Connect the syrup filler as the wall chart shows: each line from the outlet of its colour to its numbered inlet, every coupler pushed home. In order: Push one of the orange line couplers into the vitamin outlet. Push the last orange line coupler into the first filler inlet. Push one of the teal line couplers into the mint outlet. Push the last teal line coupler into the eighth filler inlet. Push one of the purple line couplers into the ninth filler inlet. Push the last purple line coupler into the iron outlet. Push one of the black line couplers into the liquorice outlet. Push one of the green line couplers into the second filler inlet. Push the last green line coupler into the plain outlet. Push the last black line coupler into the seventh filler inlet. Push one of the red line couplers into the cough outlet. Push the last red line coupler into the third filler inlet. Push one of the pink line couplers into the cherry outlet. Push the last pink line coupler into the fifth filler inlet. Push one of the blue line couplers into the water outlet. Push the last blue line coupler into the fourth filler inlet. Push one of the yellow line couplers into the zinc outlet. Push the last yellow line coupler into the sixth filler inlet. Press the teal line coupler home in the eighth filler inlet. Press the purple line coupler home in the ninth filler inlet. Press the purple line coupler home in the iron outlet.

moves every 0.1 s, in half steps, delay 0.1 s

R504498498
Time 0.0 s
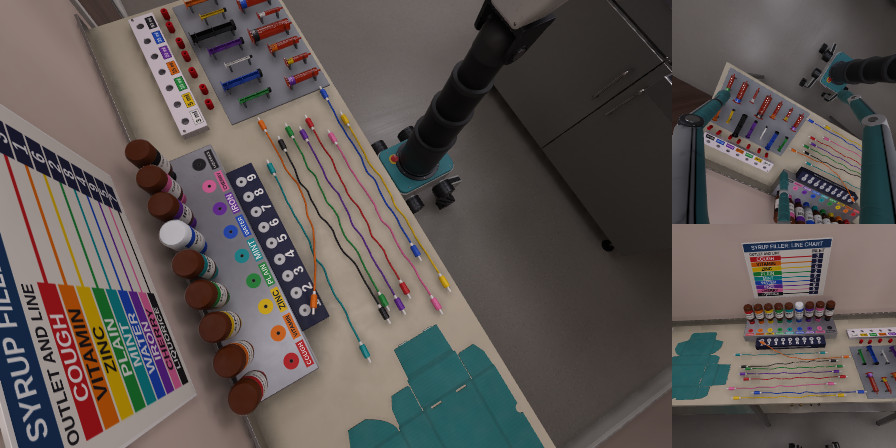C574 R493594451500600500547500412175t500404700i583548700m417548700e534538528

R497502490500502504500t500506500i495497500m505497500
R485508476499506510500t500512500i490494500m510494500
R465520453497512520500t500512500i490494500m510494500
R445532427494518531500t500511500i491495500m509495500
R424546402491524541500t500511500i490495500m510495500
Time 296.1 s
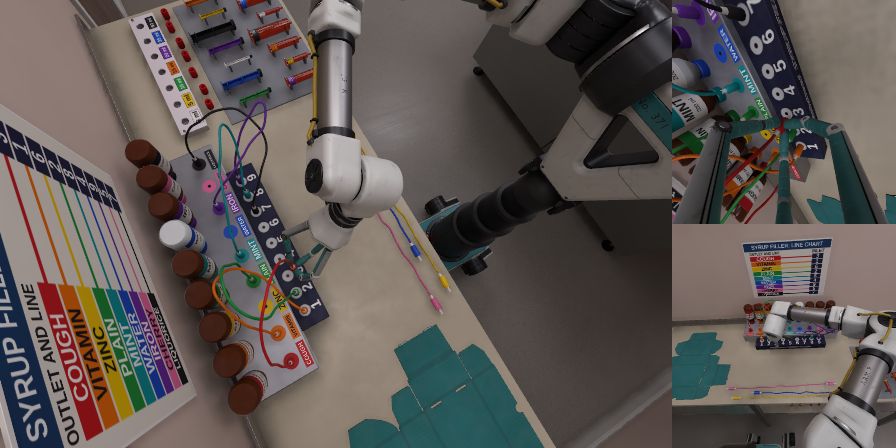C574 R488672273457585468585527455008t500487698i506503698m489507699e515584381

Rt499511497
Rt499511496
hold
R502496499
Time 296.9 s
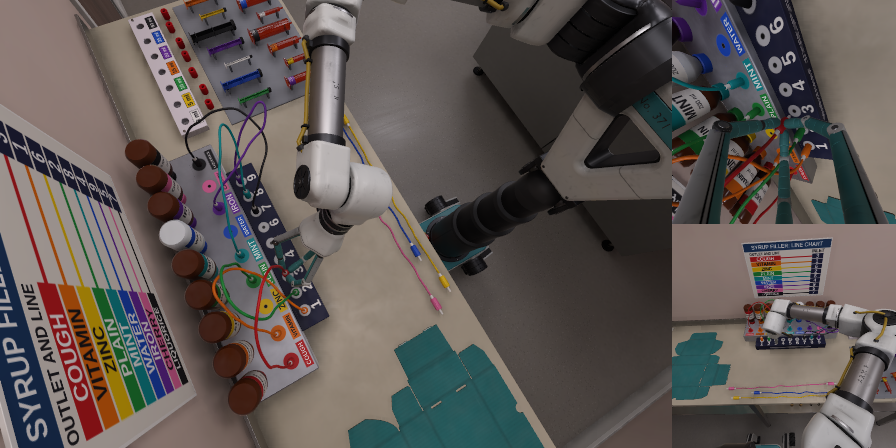C574 R485672271457584468585527455009t500487698i507503698m490507699e515584379

R504512498
R504518498501500497500
R502520499
R502518499
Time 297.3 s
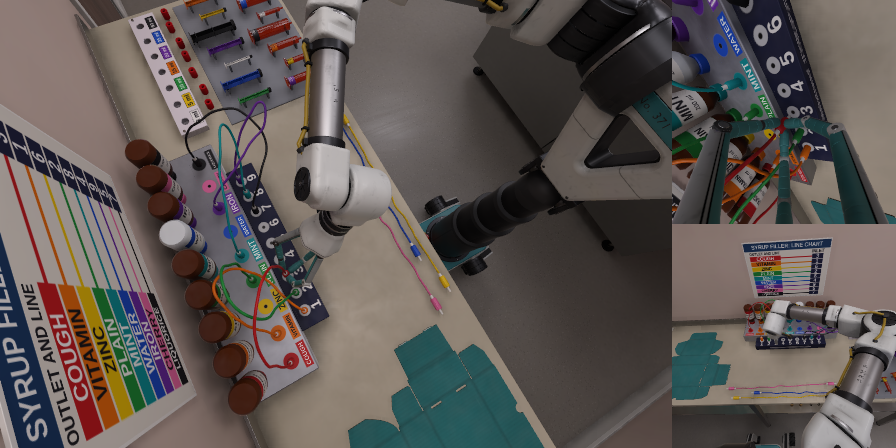C574 R485674271457585468585526455009t500487698i507503698m490507699e514586378

R504516498
R504514498
R504512500
R503508501
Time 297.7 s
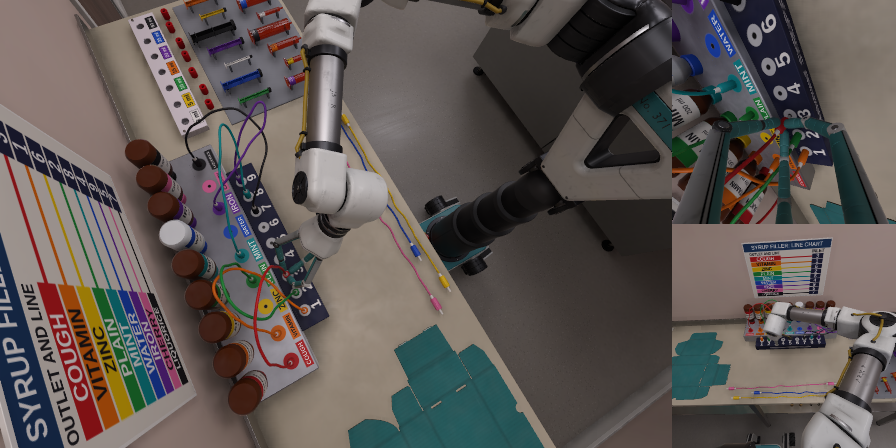C574 R485677271458585468586526455009t500487698i507503698m490507699e514587378

hold
Rt499511497m512487494
Rt499512496i497498499m514486493
Rt499514495i495497498m515484492
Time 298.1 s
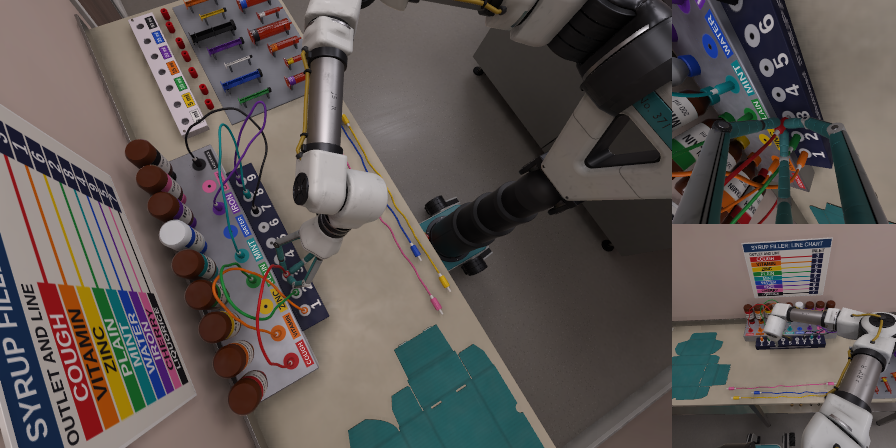C574 R485678271458585468585526455009t500487698i507503698m490507699e514587378

Rt499514495i494496498m516484491
R502502499t499517494i491495497m519482490
R502506499t499522492i485491494m524478487
R502512499t499522491i485491493m525478486
R502512499t499522491
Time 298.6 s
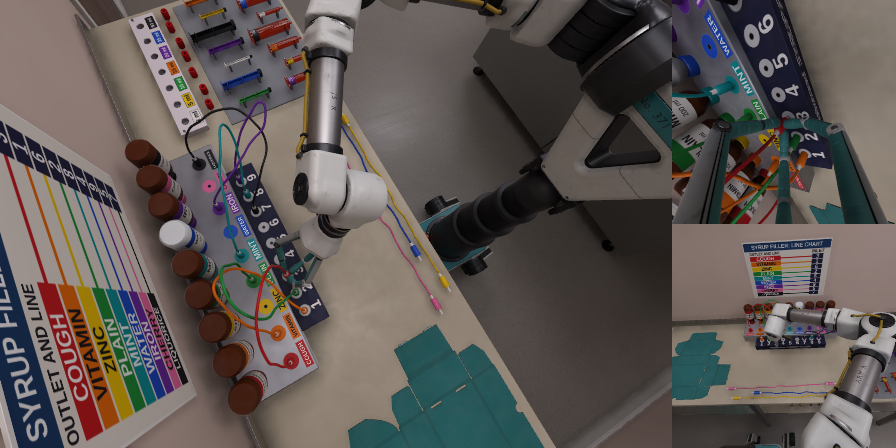C574 R485678271458585468586526455007t500487698i505502698m490506699e514588378

Rt499517494i489493495m519483490
Rt500505498i496498499m507494497
R501502497t500499500i501500500m499500500
R497494495t500499500i502501500m499500500
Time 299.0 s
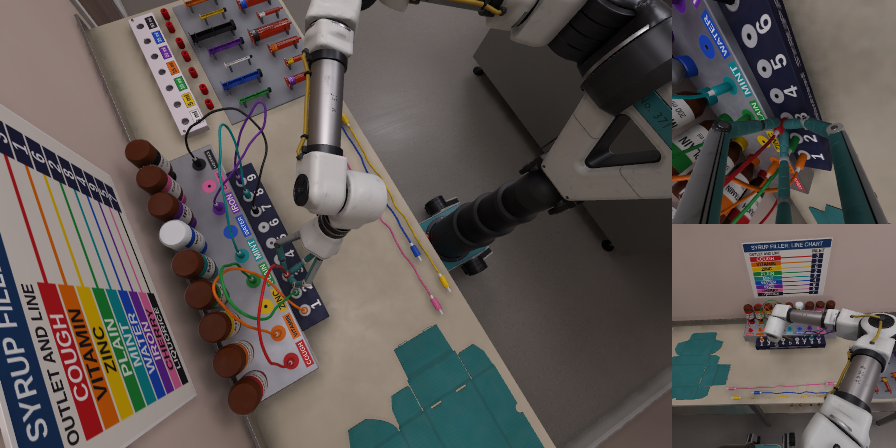C574 R485679271458585468585526455009t500486698i505502698m488507699e514588378

R493486492t500499500m499501500
R493476490501498502500t500498500i503502501m499501500
R493472490
R496478493501498502500
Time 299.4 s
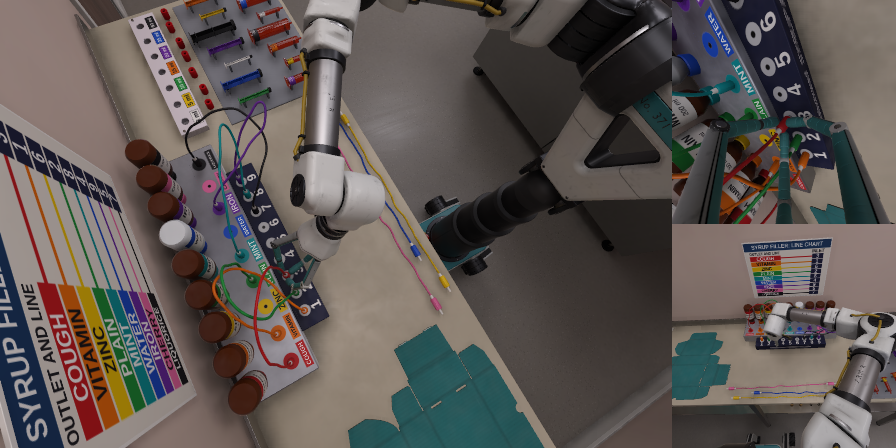C574 R484677270458585468586526456017t500484698i512506699m487508699e514587377

R497486495t500501500
Rt500503500i495497498
Rt500499501i498500499m502498500
R502496499t500501501m504497500
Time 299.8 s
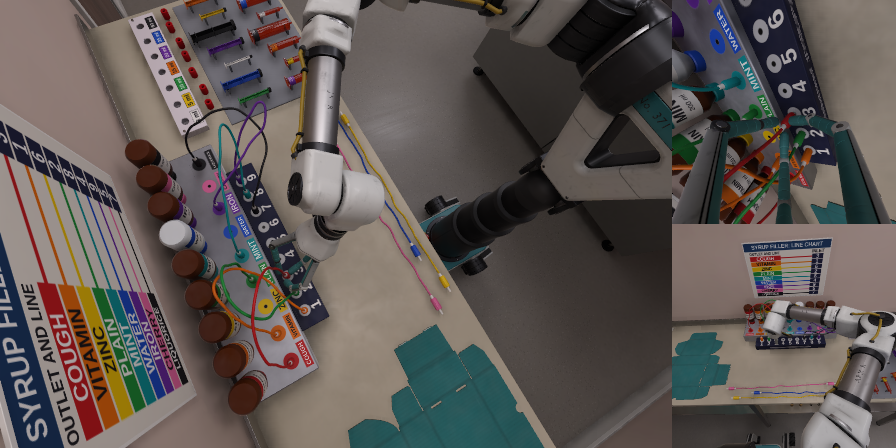C574 R483675269458585468586526456018t500485698i514507700m487508699e514587377

Rt500502501i498500499m504497500
Ri498499500m504497500
Rt500504500m504497500
Rt500504500i499499499m504498500
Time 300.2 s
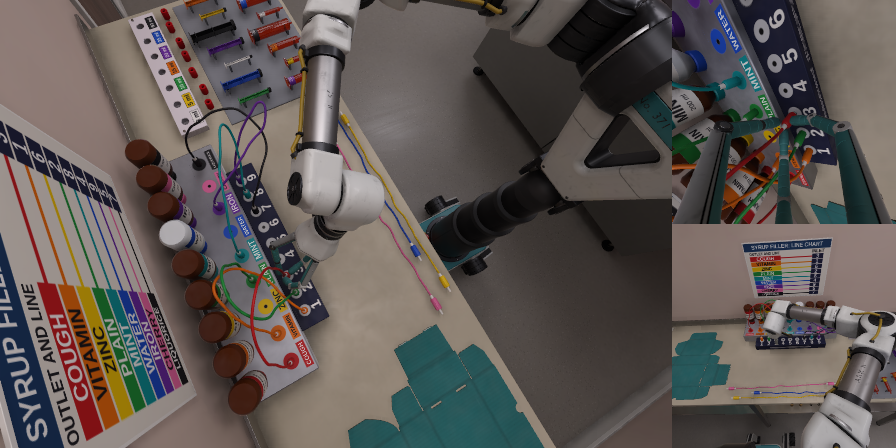C574 R483675269458585468586526456014t500487699i515508700m491505700e514587377

Rt500504500m501500500
Rt500504500
Rt500501500
Rt500506497i489494496m512493495
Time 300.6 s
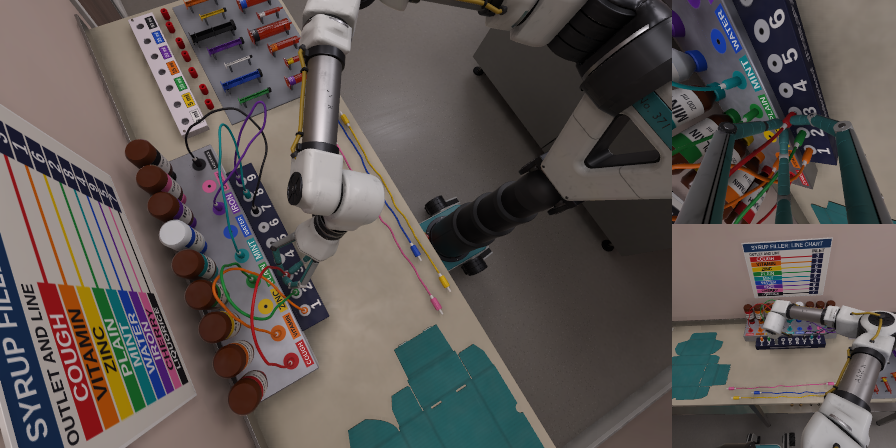C574 R483675269458585468586526456011t500491699i515508700m492504700e514587377

Rt500514494i479488492m522487490
Rt500521491i471484487m528484485
hold
R504504500
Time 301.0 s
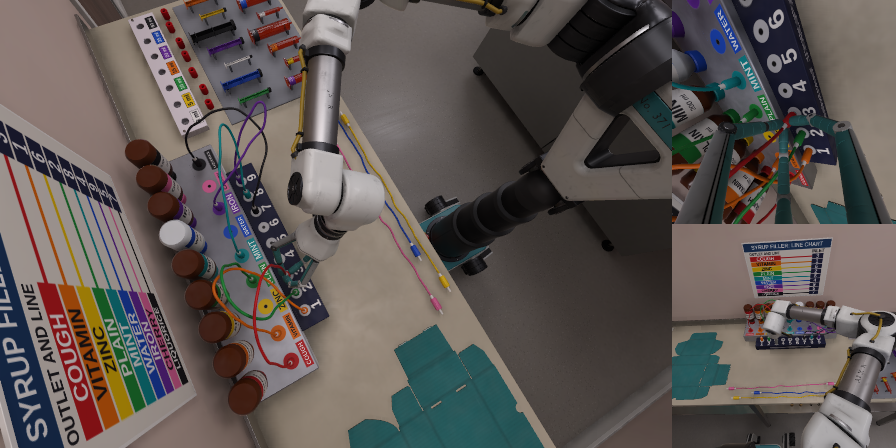C574 R484675269458585468586526456006t500493698i514507699m495503699e514587377

R504512500t500519492e500502500
R505518502
R505526502
R504530503
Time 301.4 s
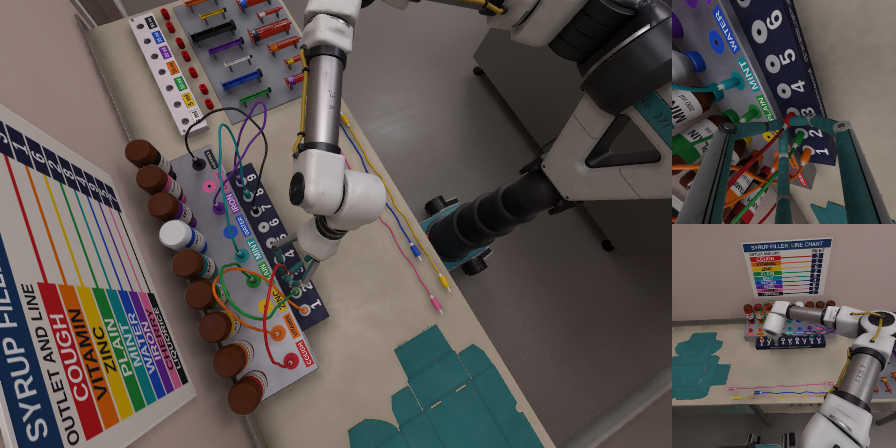C574 R484676270457585468586526456006t500493698i514507699m495502699e514586377

R505532504
R507526505
hold
R510522506
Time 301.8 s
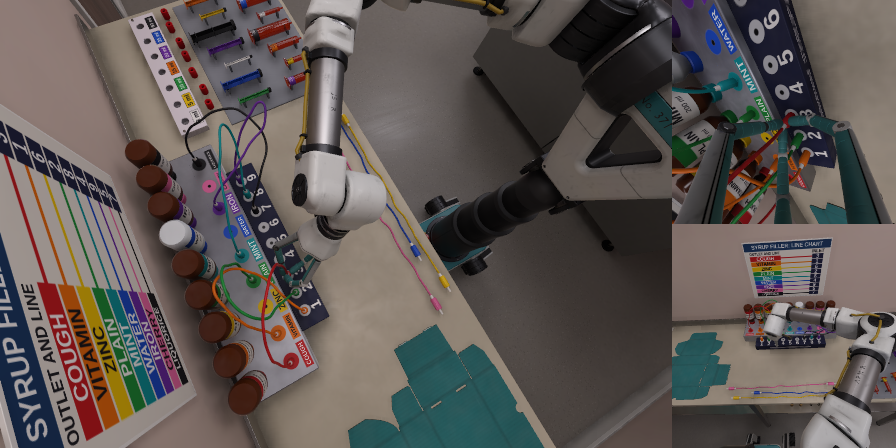C574 R484677270457584467586527456006t500492698i513506698m494501698e514587377

R510522506
R509520504
R505518502
R505512502
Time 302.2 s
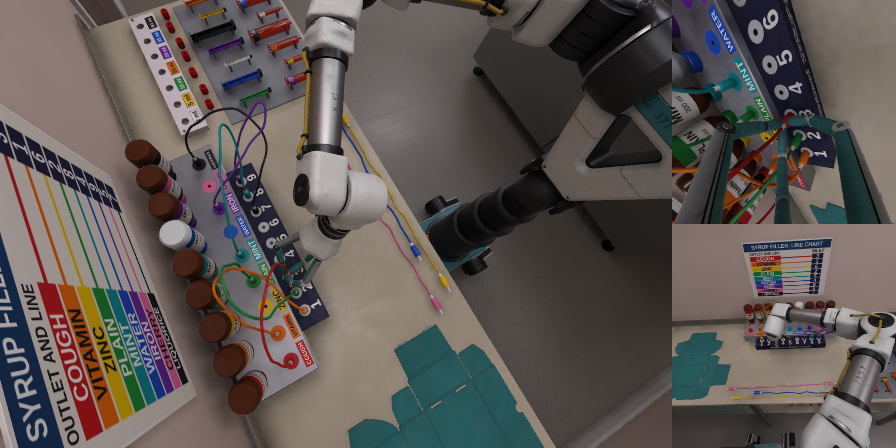C574 R484677270457584467586527456006t500492698i513506698m494500698e514587377

R504506503
R504504503
R504502503
hold
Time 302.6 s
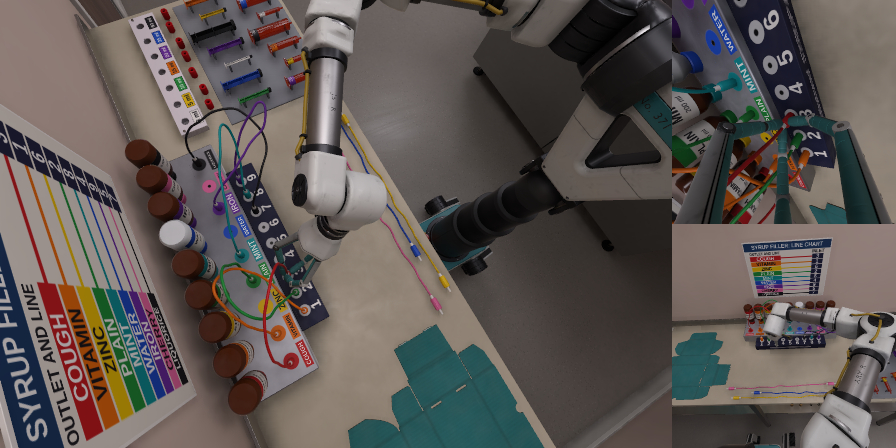C574 R484677270457585468586527456006t500492698i513506698m494501698e514587377

hold
R505498502
R505496502t500520492i474486488m527487487
Rt500512495i481490492m518492491
R505496502t500498499i495498498m501502498
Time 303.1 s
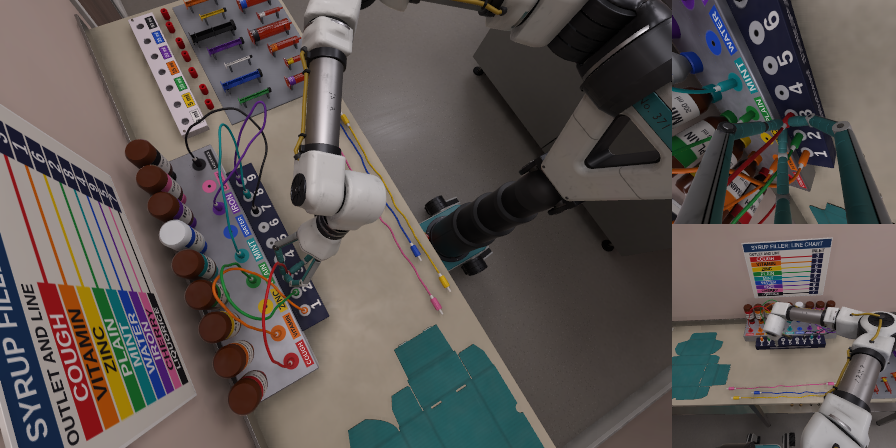C574 R484677270458585468586526456005t500492698i512506698m494501698e514587377

Rt500489501i504503501m490508501
Rt500487502i506504501m488510501
Rt500489502m488509502
Rt500497501m495503501
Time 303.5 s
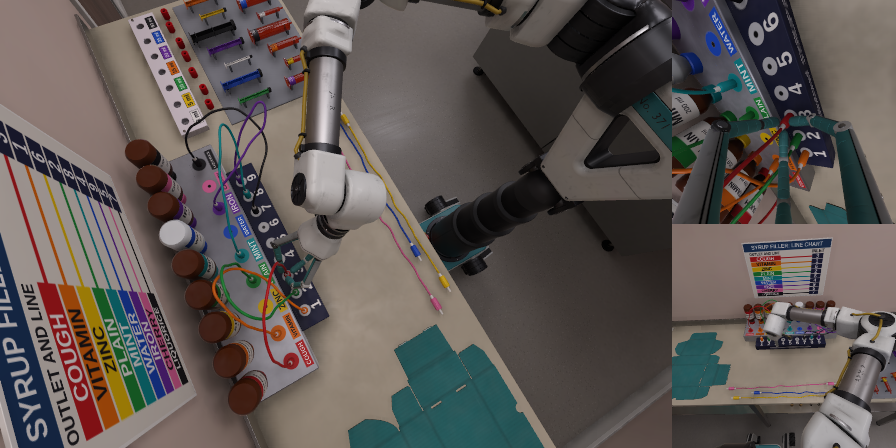C574 R485677270458585468586526456021t500482699i515508699m486508699e514587378

Ri500501500m499500500
R504496498m501499500
R508492502
R515482508
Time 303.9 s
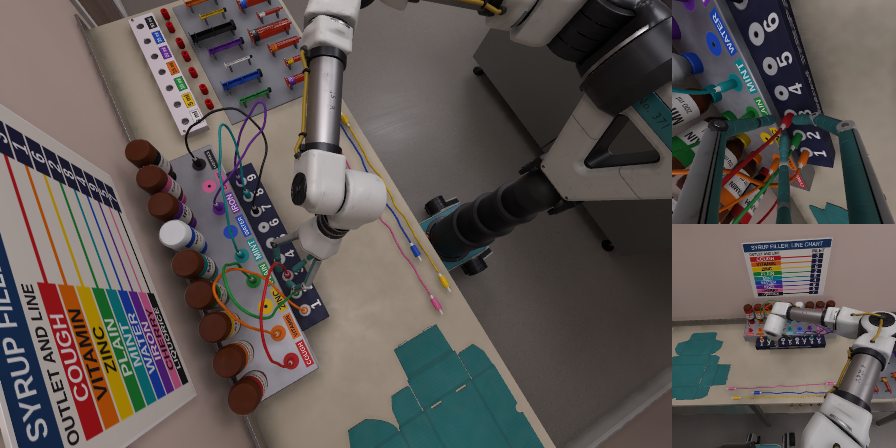C574 R485677270458585468586526456029t500479700i518511699m481511700e514587378

R529464521
R545446533t500498500i502500501m499501500e510470540
R560430545503498501500i502500500
R571422560508496502500
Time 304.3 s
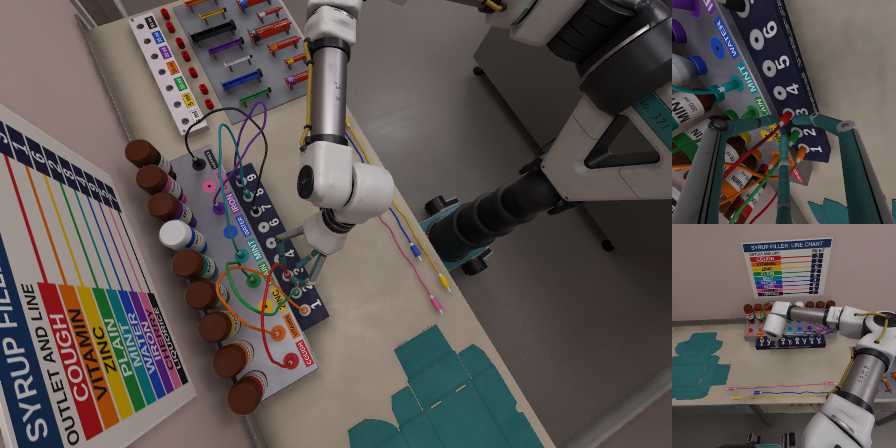C574 R489671273458585468586526456031t500478700i519511700m481511700e515583383

R579424583521488505500
R579434609536478508500e526450570
R573458636553466510500e529450562
R566482655572454511500
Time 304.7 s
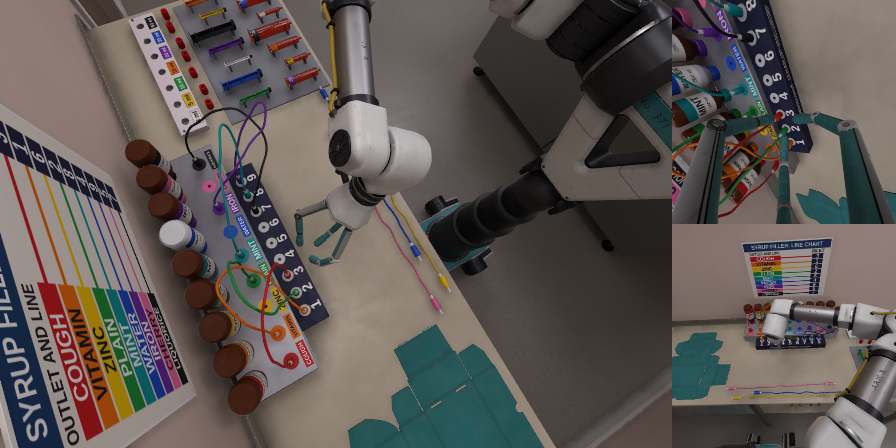C574 R500660287457586474588533465032t500477700i520511699m481511700e519575392

R555506670588444507500
R548522678600436500500
R541536682607430492500e510480510
R541546682611426483500e504486498
